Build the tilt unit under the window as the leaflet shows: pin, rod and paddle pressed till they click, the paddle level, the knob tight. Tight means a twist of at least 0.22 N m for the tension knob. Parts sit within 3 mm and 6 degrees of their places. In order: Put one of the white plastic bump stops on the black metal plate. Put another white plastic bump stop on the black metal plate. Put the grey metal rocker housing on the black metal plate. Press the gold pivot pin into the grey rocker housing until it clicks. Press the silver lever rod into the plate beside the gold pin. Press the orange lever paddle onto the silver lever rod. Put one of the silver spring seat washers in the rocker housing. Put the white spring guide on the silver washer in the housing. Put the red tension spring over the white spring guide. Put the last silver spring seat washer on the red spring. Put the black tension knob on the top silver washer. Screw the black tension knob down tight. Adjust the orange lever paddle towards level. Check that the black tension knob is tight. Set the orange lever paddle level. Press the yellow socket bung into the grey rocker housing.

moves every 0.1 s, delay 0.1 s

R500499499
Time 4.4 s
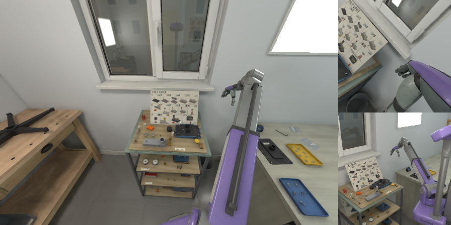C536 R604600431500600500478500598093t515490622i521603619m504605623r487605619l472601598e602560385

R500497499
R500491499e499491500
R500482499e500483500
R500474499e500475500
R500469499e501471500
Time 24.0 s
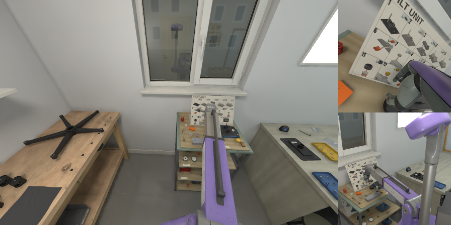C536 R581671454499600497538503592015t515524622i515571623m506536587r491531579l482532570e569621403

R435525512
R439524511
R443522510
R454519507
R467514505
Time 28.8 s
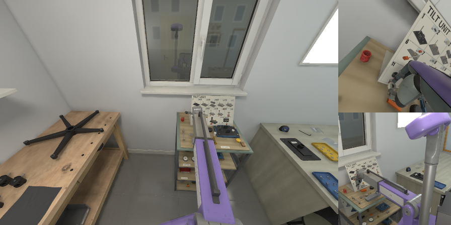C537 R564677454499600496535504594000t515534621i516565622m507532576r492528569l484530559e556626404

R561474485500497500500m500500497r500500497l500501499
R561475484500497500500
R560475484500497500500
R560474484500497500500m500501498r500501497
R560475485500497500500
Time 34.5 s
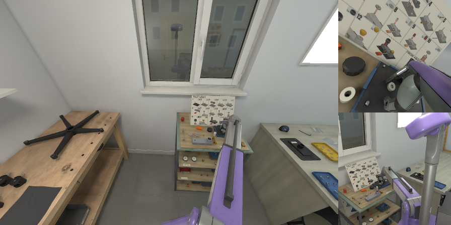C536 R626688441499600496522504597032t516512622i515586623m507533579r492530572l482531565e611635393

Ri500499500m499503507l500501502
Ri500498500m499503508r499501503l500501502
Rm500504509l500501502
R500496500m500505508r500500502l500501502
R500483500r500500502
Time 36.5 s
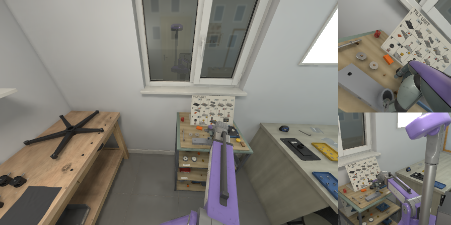C536 R582678412501600500507500600036t515510622i515585623m506536587r491532578l481533570e576627362

R493503492
R498501497
hold
hold
hold
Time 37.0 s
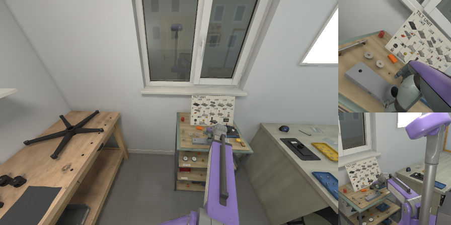C536 R580679409500600500507500600036t515510622i515585623m506536587r491532578l481533570e573628357

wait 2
Rt500497501i501504500m500503507
Rt500490501i502510499m499515522
Rt500484500i505515497m499544534
Rt500484500i506514497m500555530
Rm501548515
Ri504505499m501530502
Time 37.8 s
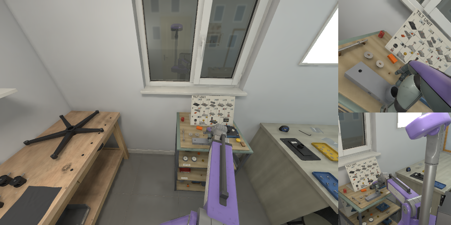C536 R580679409500600500507500600075t514496623i520599620m505572621r491532578l481533570e573628357

Rm501516498
hold
R500500500t500502500i501498501m500497500
R500502500t501505500i500494502m500491501
R500504500t501509499i500491502m500488500
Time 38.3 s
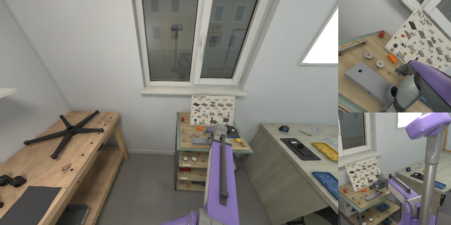C536 R580679409500600500507500600093t514491623i524603619m506603622r491532578l481533570e573628358

R500506500t500510500i500490503m500488500
R501508500t500510499i500491502m500490499
R501511499t500510500i500493502m500496500
R500513499i500494501
R500514499t500511500i499490501m500493500r500499498l501499499
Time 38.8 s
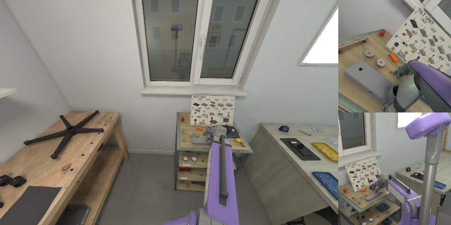C536 R580683409500600500507500600069t515505622i524590623m506587623r491532578l481533570e573631358

R500513500t500497500i500499500m500498500r500500499l501500500
R500511500t500499500i500499500
R500510500t500500499i500502500m500499500
R500507500t501519498i499492501m500490499r500499497l501500498
R500504499t500501500i500500499m500501500r500499500l500500501
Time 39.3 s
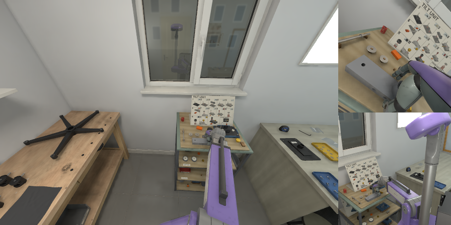C536 R580689409500600500507500600061t515509622i524585623m506585623r491532578l482532570e573636358

R500502499i500502499r500500501
Ri501504499r500500501
hold
hold
Rt499500500m500499500
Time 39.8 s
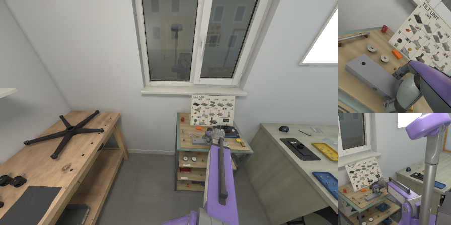C536 R580690409501600500507500600060t515510622i524585623m506585623r491531578l482532570e573637358

Rt500504500i500497500m500496500
Rt500505500i500493500m500495500
Rm500495500
Ri500494500m500495500
Rt500497500i500499500m500495500
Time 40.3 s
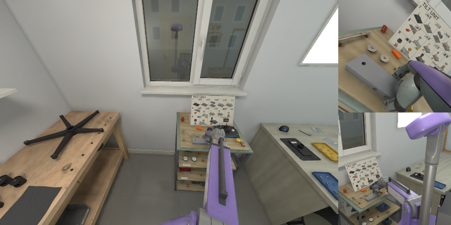C536 R580690409501600500507500600051t515514622i524580623m506580623r491531578l482532570e573637358

Rt500499500i500498500m500499500
Rt501512498i499492500m500494499r500500498l501500499
Rt501524495i499487499m500488497r500499496l502499496
Rt502529492i498483498m500485496r500499496
R500501499r500499496l502499496
R500499499t502530492i498482498m499484496r500499496l502500496
R500496499500500500500r500499496l501499496
R502487500r500499496l501499496
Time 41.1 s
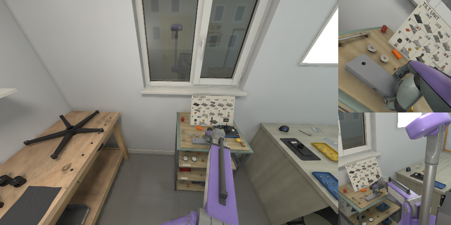C536 R580690409500600500507500600047t515516622i524578623m507578623r492530574l483531565e573637358

R505478502t502530491i499483497r500499496l501499496
R514468506
R523461511t502531491r500499496
R534459517
R542462520500499501500m500486496r500500496l500501499
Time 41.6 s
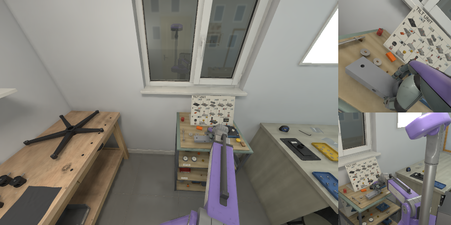C536 R585680411501600500507500600047t516514622i524576623m506577623r492529569l484530559e577628360

R546467523
R548471523r500500496
R549474524
R550476524501500500500
R550478524r500500497l500501500
